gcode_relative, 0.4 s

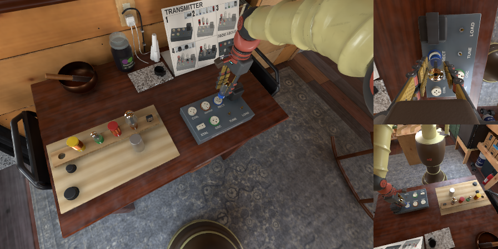R 788 -114 148, -1 0 -100, -95 -30 1, 36. Camera 381 184 707, 42 -17 -89, -19 -98 10

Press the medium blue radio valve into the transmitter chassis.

G91 G1 X-0.2 Y2.3 Z-0.2 A0.0 B0.0 C0.0 S1.4
